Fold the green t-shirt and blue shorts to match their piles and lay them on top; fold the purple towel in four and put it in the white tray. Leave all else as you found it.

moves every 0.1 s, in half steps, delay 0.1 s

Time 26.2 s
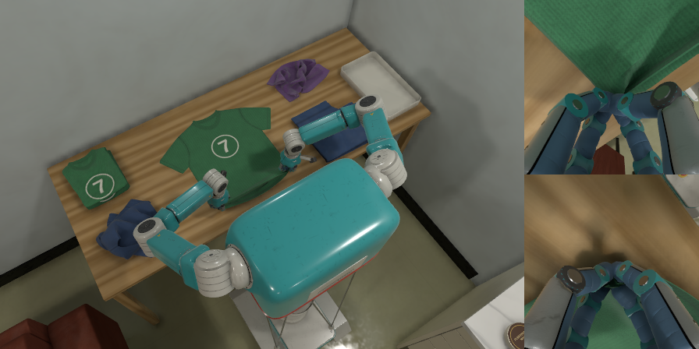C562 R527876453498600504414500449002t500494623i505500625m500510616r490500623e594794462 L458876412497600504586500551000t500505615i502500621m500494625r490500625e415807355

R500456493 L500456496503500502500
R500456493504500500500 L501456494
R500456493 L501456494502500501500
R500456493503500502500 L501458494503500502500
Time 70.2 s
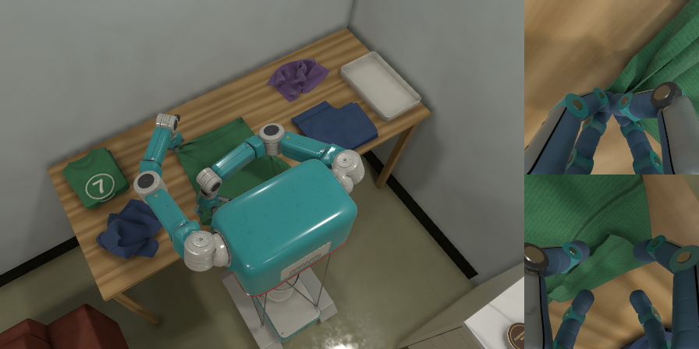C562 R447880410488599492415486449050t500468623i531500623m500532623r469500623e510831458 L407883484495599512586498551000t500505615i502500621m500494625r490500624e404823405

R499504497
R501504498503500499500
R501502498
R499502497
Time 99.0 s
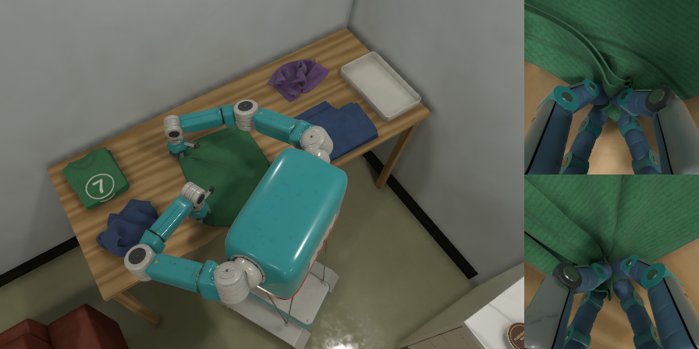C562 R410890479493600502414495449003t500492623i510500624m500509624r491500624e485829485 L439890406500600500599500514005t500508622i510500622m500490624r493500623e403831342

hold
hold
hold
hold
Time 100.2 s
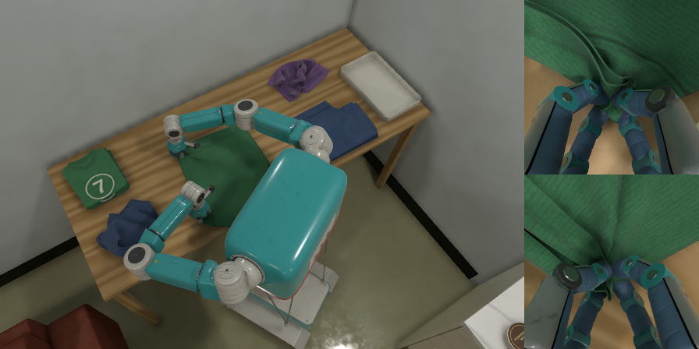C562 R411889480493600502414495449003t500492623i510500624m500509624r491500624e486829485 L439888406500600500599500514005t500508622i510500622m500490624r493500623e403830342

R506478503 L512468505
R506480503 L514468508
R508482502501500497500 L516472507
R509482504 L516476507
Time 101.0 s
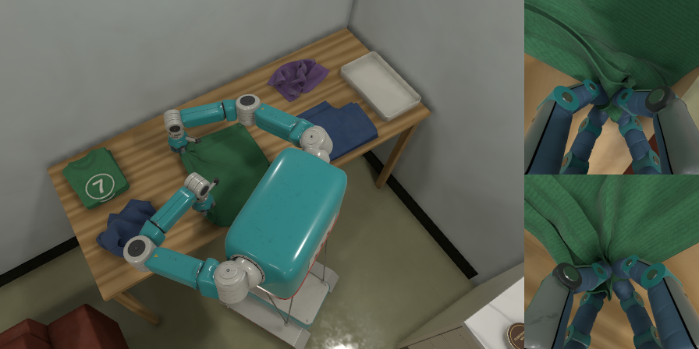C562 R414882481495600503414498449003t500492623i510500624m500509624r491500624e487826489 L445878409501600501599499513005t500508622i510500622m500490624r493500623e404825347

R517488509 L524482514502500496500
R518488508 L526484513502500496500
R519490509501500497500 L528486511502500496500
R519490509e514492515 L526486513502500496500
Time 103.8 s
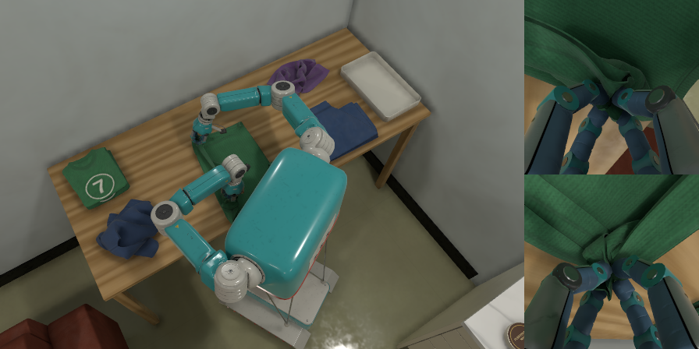C562 R432881491464592482421460453003t500492623i510500624m500509623r491500624e522833511 L471878422490599494598511513005t500508622i510500622m500490624r493500623e423822377

R516514507492500514500 L518520508497500506500
R515514505494500513500 L517522509496500505500
R512512505495500512500 L513520506498500504500
R509508504494500510500 L512516505499500503500
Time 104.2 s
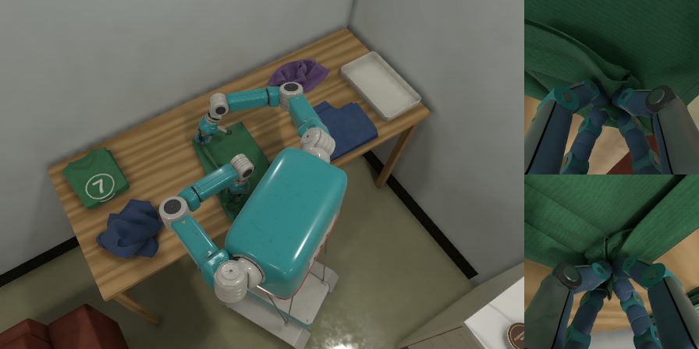C562 R435884492455586477426449455003t500492623i510500624m500509623r492500624e530836512 L475882424485598491598516513005t500508622i510500622m500490624r493500623e428824381

R508506502495500508500 L508510502499500503500
R505504501498500504500 L505506501
R503502501499500503500 L503502501
L502500499
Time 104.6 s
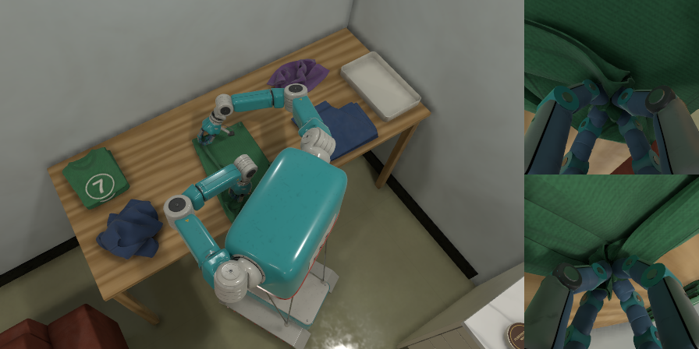C562 R436886493450583474429444457003t500492623i510500624m500509623r492500624e534838512 L476885425483598490598518513005t500508622i510500622m500490624r493500623e431825383

hold
hold
R499498498 L499498498498500501500
R495498496498500501500 L498498497
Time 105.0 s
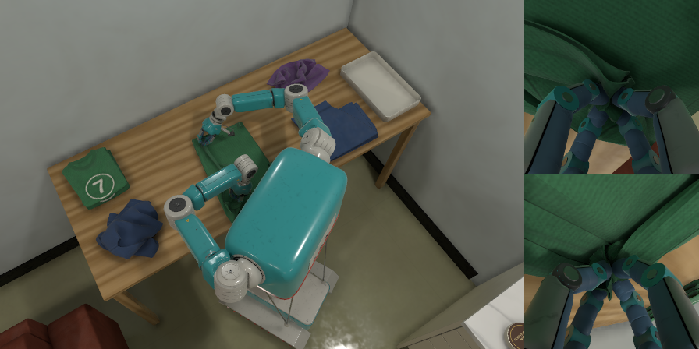C562 R436886493450582474430443457003t500492623i510500624m500509623r492500624e534839512 L476886425483598490598518513005t500508622i510500622m500490624r493500623e431825383

R491500493 L497500495
R489500493498500504500 L494502494
R489500493 L492502495
R489502493499500503500 L492500495
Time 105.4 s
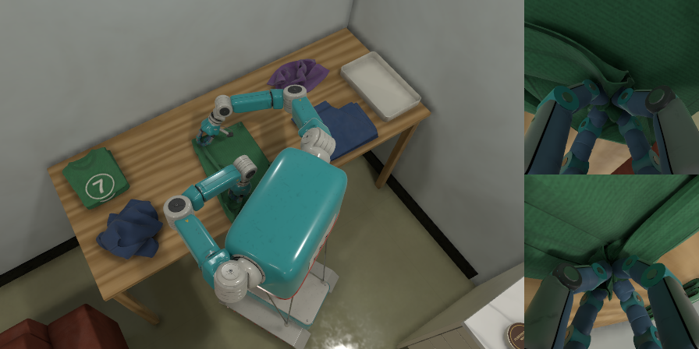C562 R434886492449582473430442458003t500492623i510500624m500509623r492500624e533840511 L475886424483598490597518513005t500508622i510500622m500490624r493500623e430825382

R487500494499500503500 L494500494
R487500494498500504500 L494502494
R490500494 L495502496
R495500496499500503500 L495500496
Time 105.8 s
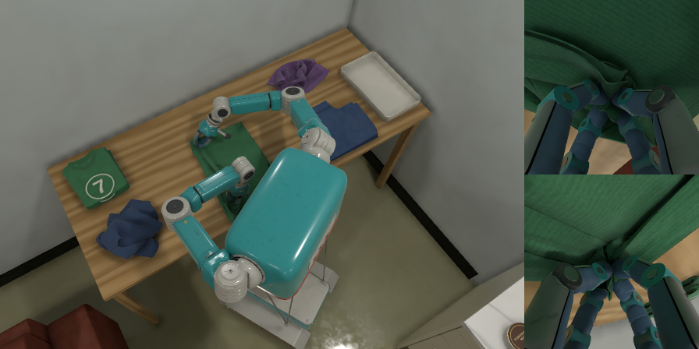C562 R431887491447580472432440458003t500492623i510500624m500509623r492500624e531841511 L474887423483598490598518513005t500508622i510500622m500490624r493500623e429825381

R498500497
hold
hold
hold
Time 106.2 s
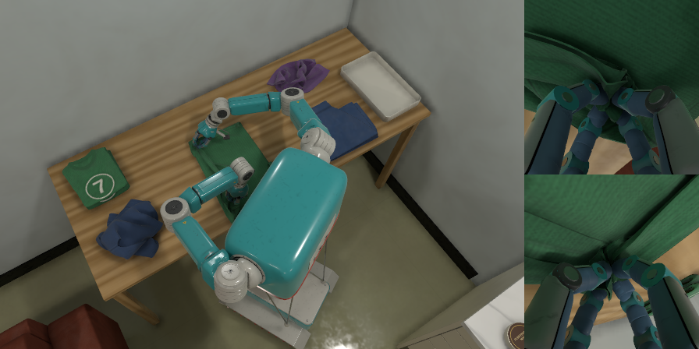C562 R430887490446579471432439458003t500492623i510500624m500509623r492500624e531842510 L473887423483598490597518513005t500508622i510500622m500490624r493500623e428826380

R500496500t500530473i461500458m500461459r541500456 Lt500473477i463500463m500540459r538500459
Rt500515488i476500480m500477481r525500480 L502496499502500499500t500488490i479500483m500523480r521500481
R503494501501500497500t500494498i501500496m500502497r498500496 Lt500508499i503500498m500497496r494500497
R503494501t500487500i512500499m500513500r487500499 L502496499502500499500t500515501i514500501m500487499r483500500
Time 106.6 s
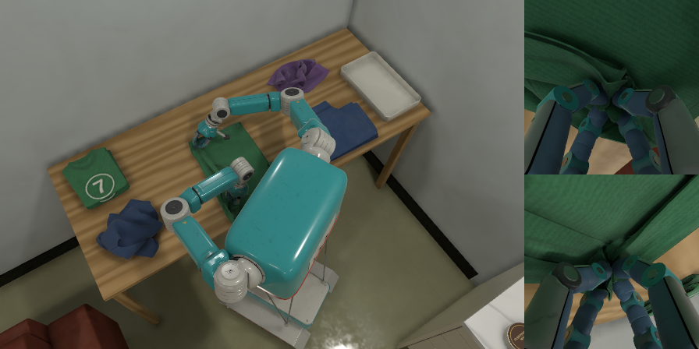C562 R430887490446579471432439458004t500492623i510500624m500509623r491500624e531841510 L473887423483598490598518513006t500509622i510500622m500490623r493500623e428826380

R502492499502500499500t500485501i513500500m500514501r486500500 L502496499501500497500t500516503i515500502m500485501r481500501
R502492499502500499500i513500501m500513501r486500501 L502494499501500497500i514500502m500487502r484500502
R502492499502500496500t500497501i505500501m500505501r494500501 L500494500501500497500t500503501i505500501m500494501r494500501
R503494501m500501500r499500500 L500494500502500499500m500499501r499500501
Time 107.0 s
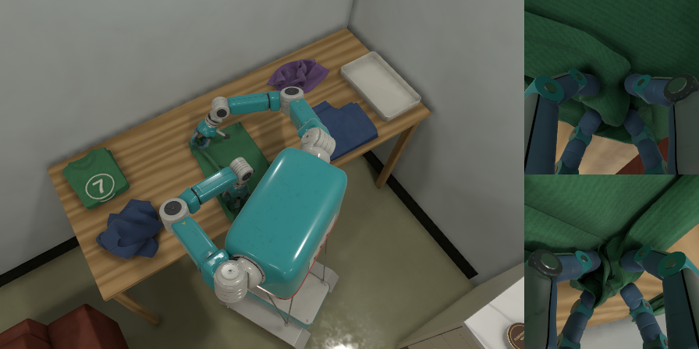C562 R431886490448581472431441458030t500478623i522500623m500521623r479500623e530840510 L473887423485598491598516513034t500524623i523500623m500477623r477500622e427826380

R503492501t500504499i496500499m500495499r505500499 L502496499503500498500i499500500m500501500
R503492501502500499500t500508497i489500496m500488496r511500496 L502496499r501500500
Rt500509496i486500495m500486495r514500495 L502496499501500497500i499500500r501500500
R502496499501500497500t500505498i492500497m500492497r508500497 Le502508499
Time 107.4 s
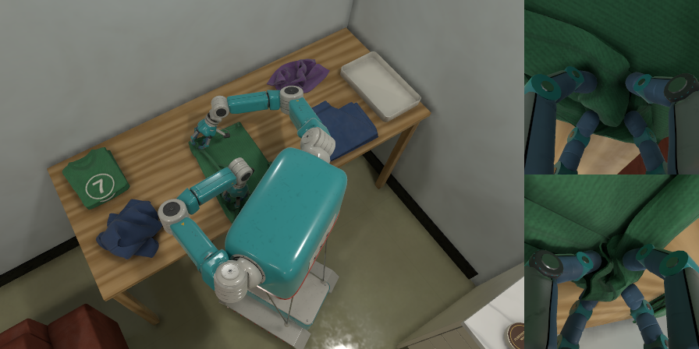C562 R431885491449582473430443457024t500481622i519500622m500518622r481500622e530840511 L473886423486599492598515513035t500524623i525500623m500476623r475500623e426826379

R502496499t500501500i499500500m500499500r501500500
Rt500499502i502500502m500502502r498500502
Rt500498501i503500502m500503502r497500502
Rt500499501
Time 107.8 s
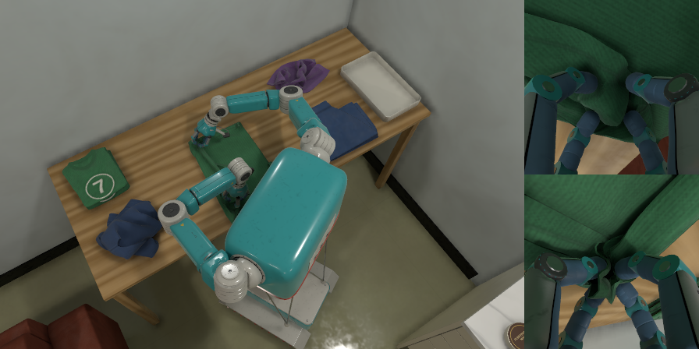C562 R431885491450583473429444457014t500485621i513500620m500513620r487500620e529839511 L473886423487599492598514513035t500524623i524500623m500476623r476500623e426827379

Ri502500501r498500501
Rm500501501
Rt500499501i502500501m500502501
Rr499500501 L500496500t500502500i503500500m500498500r498500500
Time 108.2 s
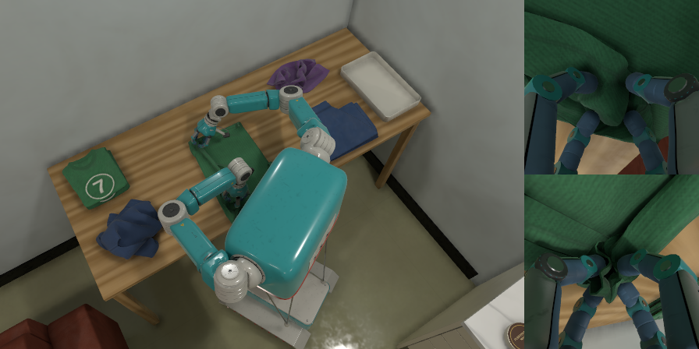C562 R431885491450583473429444457017t500484622i516500622m500515622r484500622e529839511 L473886423487599492598514513035t500524623i524500623m500476623r476500623e426827379

R505494501502500499500t500497501i503500501m500503501r497500501 L503492501502500499500t500504500i505500500m500495500r495500500
R509488504503500498500t500493500i507500501m500508501r492500501 L504484502502500496500t500504500
R514480508504500495500t500489500i511500501m500512501r489500501 L506474503504500495500m500497500r497500500
R521474511505500492500t500491500r490500500 L508466505505500492500
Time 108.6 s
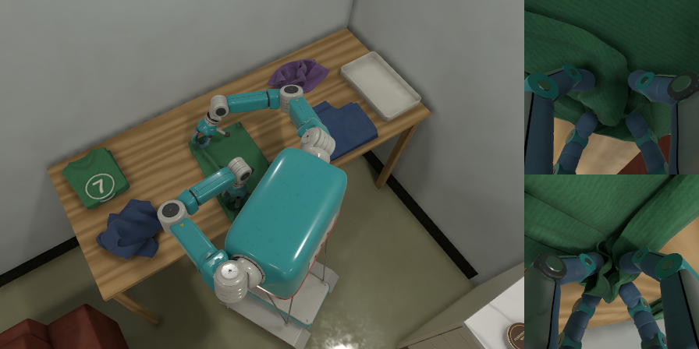C562 R432884491451583474429445457024t500481623i519500623m500518623r481500623e530838511 L474885423489599493598512513042t500528623i528500623m500473623r472500623e426826378

R527468514506502490500m500507500r493500500 L506464506506500490500
R533466517506500487500i503500500e511462514 L503464505506498490500
R538468517506500487500 L500466504
R541470518506500487500 L499468505502496496500
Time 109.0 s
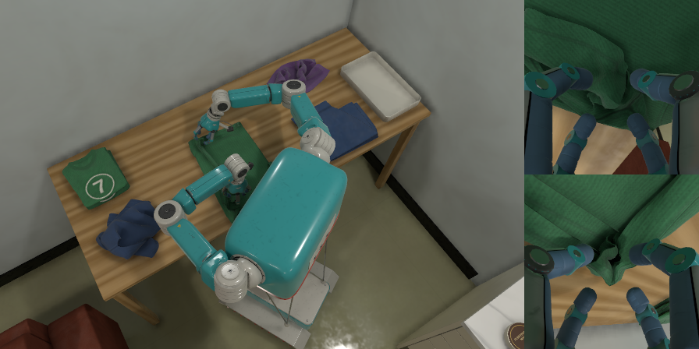C562 R437879494457588478425452455043t500472623i528500623m500528623r472500623e532832514 L475878424495600497599505514044t500529623i529500623m500472623r471500623e423824377

R546472515505500488500 L497472506
R547472512506500490500 L495474508502496499500
R549474508507500489500 L492476510502496499500
R550474505506500487500 L490478511502494499500
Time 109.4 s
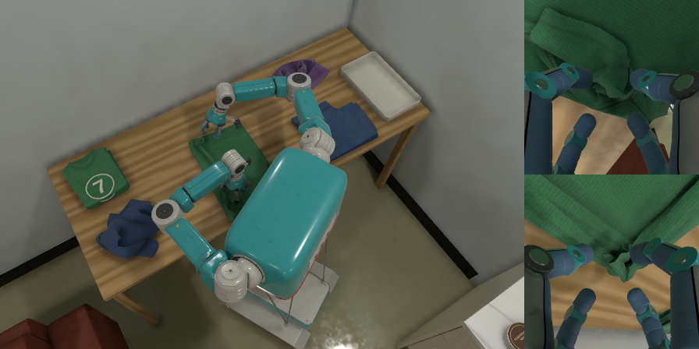C562 R447873498465592482421461453044t500472623i528500623m500529623r471500623e537826516 L474872426497600498599503516044t500529623i529500623m500472623r471500623e423821377

R552476502505500488500 L487480510502494499500
R554478501505500488500 L486482511501496497500
R557482499505498488500 L484484512501496497500
R558484496506498490500 L481488511502496499500
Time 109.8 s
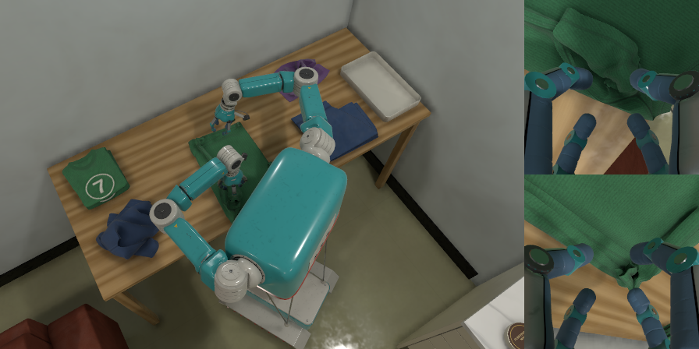C562 R458869499474595486418470452044t500472623i528500623m500529623r471500623e543820518 L471868429499600499598502520044t500529623i529500623m500472623r471500623e422819376

R554488496506500490500 L480492509
R546492496504500491500 L483494507502498499500
R535494496503500494500 L487496505
R524496497 L490496503500498500500
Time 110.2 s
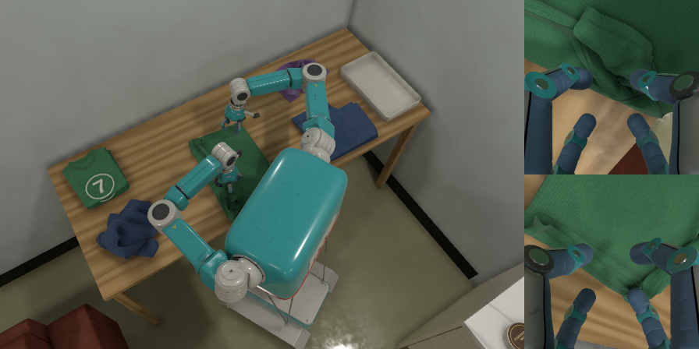C562 R470867498481598489416478450044t500472623i528500623m500529623r471500623e550816518 L467867431500600500597500522044t500529623i529500623m500472623r471500623e420818375

R512496497501500497500 L497496502500498500500
L500498500
hold
R502498499
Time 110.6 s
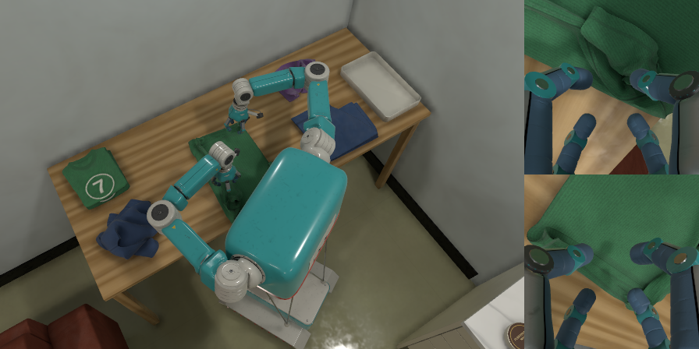C562 R473866498483598490416480450044t500472623i528500623m500529623r471500623e552814518 L466866432500600500597500524044t500529623i529500623m500471623r471500623e420818375

hold
L502500496
L505502492500498500500
L507508489500494500500
L510512485500492500500
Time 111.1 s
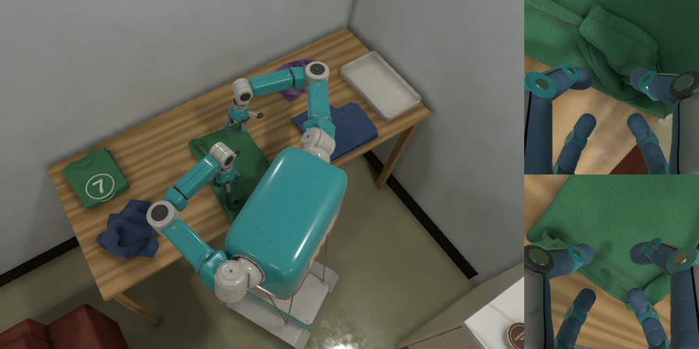C562 R473866497483598490416480450044t500472623i528500623m500529623r471500623e552814518 L466867431500600500597500524044t500529623i529500623m500471623r471500623e420818375

L509516481500490500500
L510520478500488500500
L511524479500488500500e497524490
L512524481500488500500e500526493
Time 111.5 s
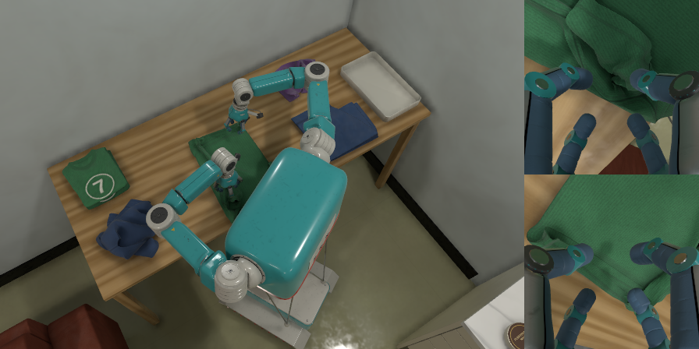C562 R473866497483598490416480450044t500472623i528500623m500529623r471500623e552814518 L468871427500600500595500531044t500529623i529500623m500471623r471500623e419821373

L511524484500488500500
L509526488500488500500
L506528490500490500500
L505528492500490500500
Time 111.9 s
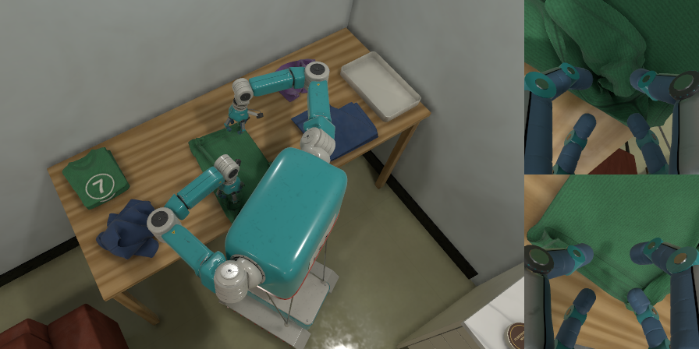C562 R473866497483598490416480450044t500472623i528500623m500529623r471500623e552814518 L470877424500600500592500540044t500529623i529500623m500471623r471500623e419826372

L503528494501490502500
L504528495500490500500
L502526496500490500500
L501524497500492500500
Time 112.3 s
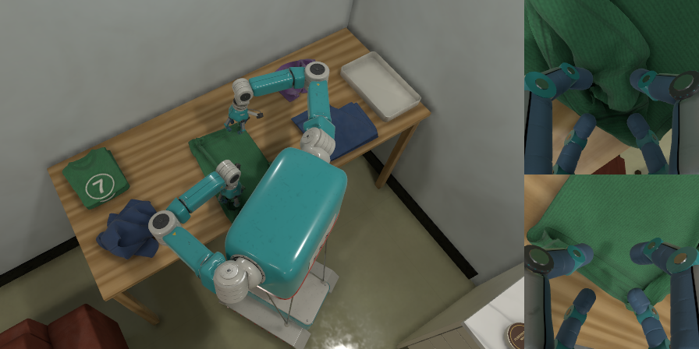C562 R473866497483598490416480450044t500472623i528500623m500529623r471500623e552814518 L470884423500600500589500546044t500529623i529500623m500471623r471500623e419830370

L502518499500494500500
L502512499
L502504499500498500500
hold
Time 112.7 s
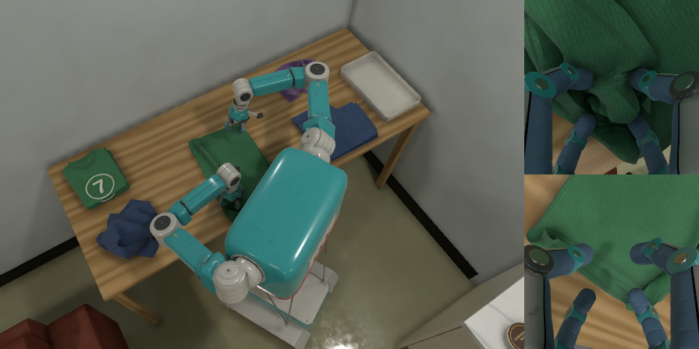C562 R473866497483598490416480450044t500472623i528500623m500529623r471500623e552814518 L470888422500600500586500551044t500529623i529500623m500472623r471500623e420833370

hold
hold
hold
hold
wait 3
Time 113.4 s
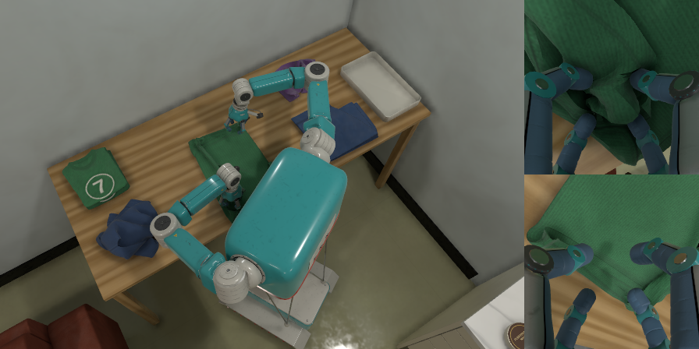C562 R473866497483598490416480450044t500472623i528500623m500529623r471500623e552814518 L470888422500600500586500551044t500529623i529500623m500472623r471500623e420833370

L502494499t500495500i496500500m500504500r504500500
L502492499i495500500r505500500
Lt500494500i495500500m500505500r505500500
Lt500494500i495500500m500505500r505500500
Lt500494500i495500500m500505500r505500500
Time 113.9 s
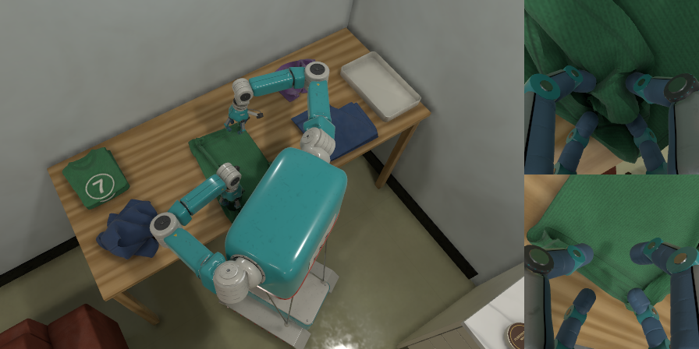C562 R473866497483598490416480450044t500472623i528500623m500529623r471500623e552814518 L471887422500600500586500551035t500524623i525500623m500475623r475500623e420832370

Lt500494500i495500500m500505500r505500500
Lt500494500i495500500m500505500r505500500
Lt500494500i494500500m500505500r506500500
Lt500494500i494500500m500505500r506500500
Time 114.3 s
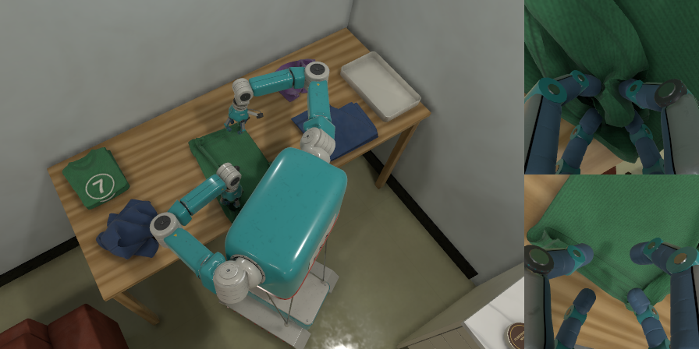C562 R473866497483598490416480450044t500472623i528500623m500529623r471500623e552814518 L470887422500600500586500551023t500516624i520500623m500480623r481500623e420832370

Lt500494500i494500500m500505500r506500500
Lt500494500i494500500m500505500r506500500
Lt500493499i493500499m500506499r506500499
Lt500493499i493500499m500506499r507500499
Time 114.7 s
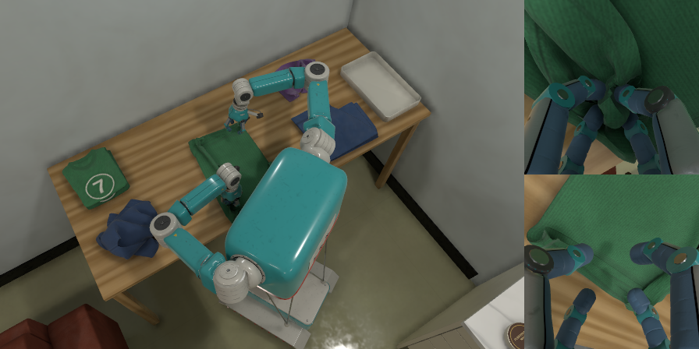C562 R473866497483598490416480450044t500472623i528500623m500529623r471500623e552814518 L470887422500600500586500551012t500510624i514500624m500485624r487500624e420832370

Lt500492499i492500499m500506500r507500499
Lt500497498m500506499r507500499
Li496500498m500507499r509500499
Lm500508498r507500499
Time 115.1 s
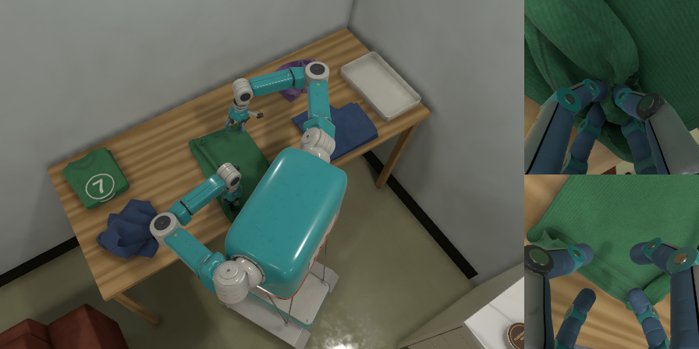C562 R473866497483598490416480450044t500472623i528500623m500529623r471500623e552814518 L471887422500600500586500551007t500509626i512500626m500488625r489500625e420832370

Lm500509499r504500498
Li495500498m500509500r506500497
Lt500483490i476500486m500523485r527500483
Lt500471478i461500467m500537464r543500464
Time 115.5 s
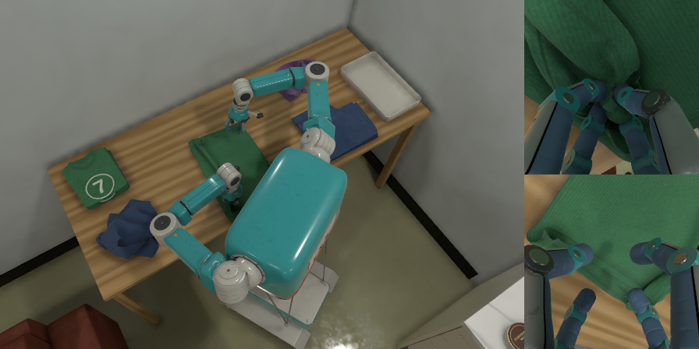C562 R473866497483598490416480450044t500472623i528500623m500529623r471500623e552814518 L470887422500600500586500551006t500510625i512500625m500491627r490500626e420832370

Lt500464468i455500450m500543445r549500445
Lt500465468m500543447r548500446
hold
Li456500452
hold
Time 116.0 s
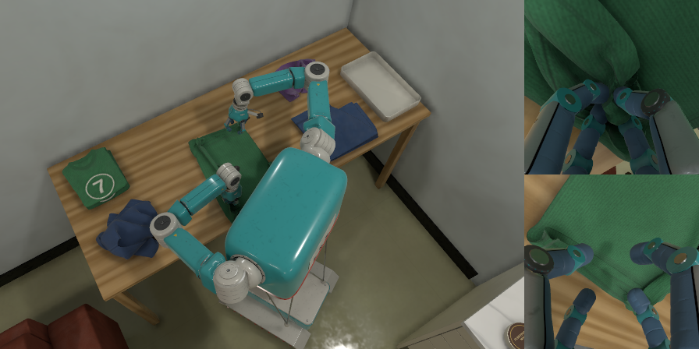C562 R473866497483598490416480450044t500472623i528500623m500529623r471500623e552814518 L470887422500600500586500551002t500508624i510500624m500492625r492500625e420832370

L502496499
L503492501
L504488502
L506484503
L509482504
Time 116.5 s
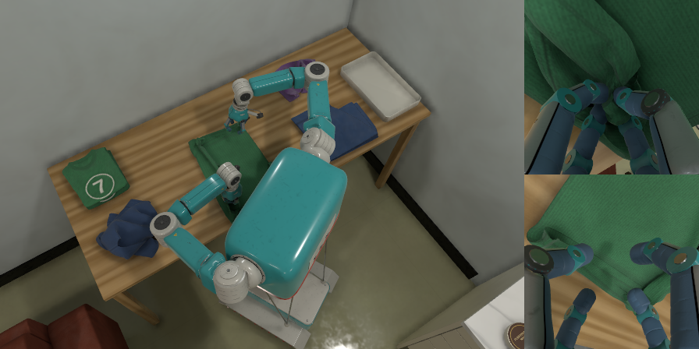C562 R473866497483598490416480450044t500472623i528500623m500529623r471500623e552814518 L471886423500600500586500551002t500508624i510500624m500492625r492500625e420832370

L512480505
L513482506
L514484508
L514488508
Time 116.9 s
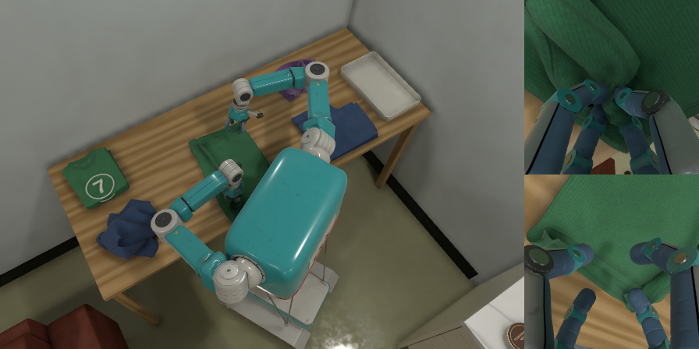C562 R473866497483598490416480450044t500472623i528500623m500529623r471500623e552814518 L473883424500600500586500551002t500508624i510500624m500492625r492500625e421830372

L517492509
L518494508
L519494509
L518494510
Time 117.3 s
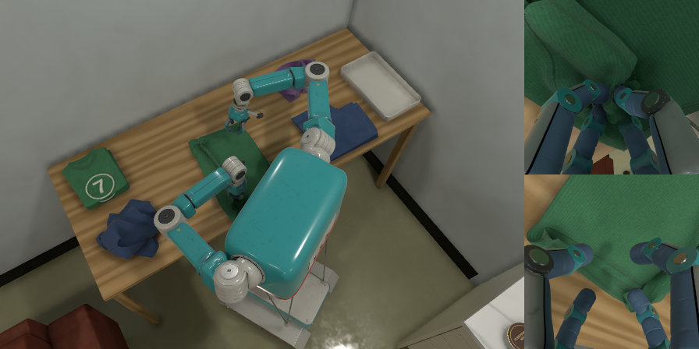C562 R473866498483598490416480450044t500472623i528500623m500529623r471500623e552814518 L476881426500600500586500551002t500508624i510500624m500492625r492500625e424829375

L518496510
L516496507
L512496505
L506498503
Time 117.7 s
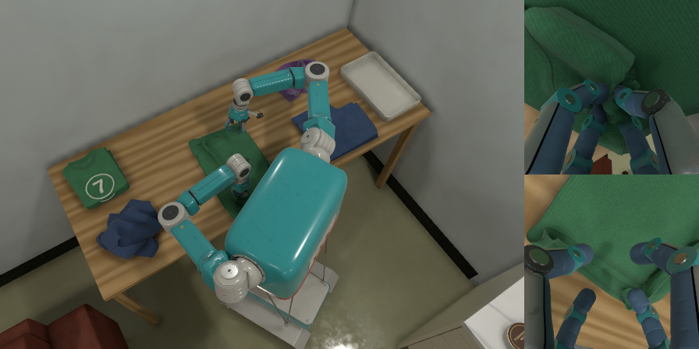C562 R473866498483598490416480450044t500472623i528500623m500529623r471500623e552814518 L480881428500600500586500551002t500508624i510500624m500492625r492500625e427829378

hold
hold
hold
hold
hold
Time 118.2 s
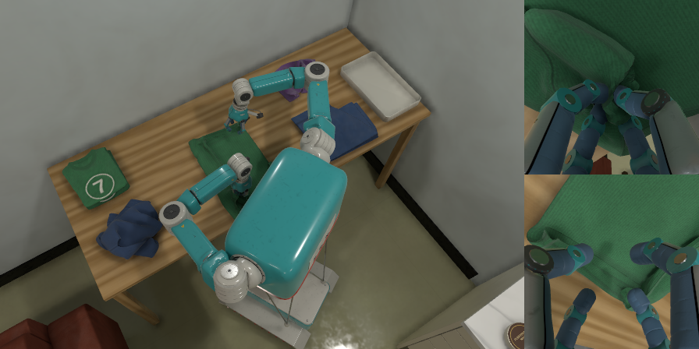C562 R473866497483598490416480450044t500472623i528500623m500529623r471500623e552814518 L480881428500600500586500551002t500508624i510500624m500492625r492500625e427829379

hold
hold
hold
hold
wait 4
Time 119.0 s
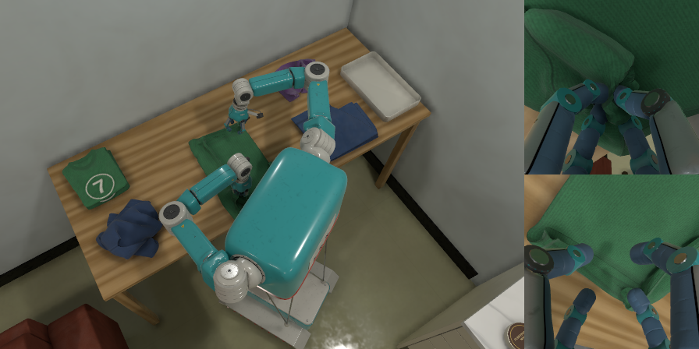C562 R473866497483598490416480450044t500472623i528500623m500529623r471500623e552814518 L480881428500600500586500551002t500508624i510500624m500492625r492500625e427829379

hold
hold
hold
hold
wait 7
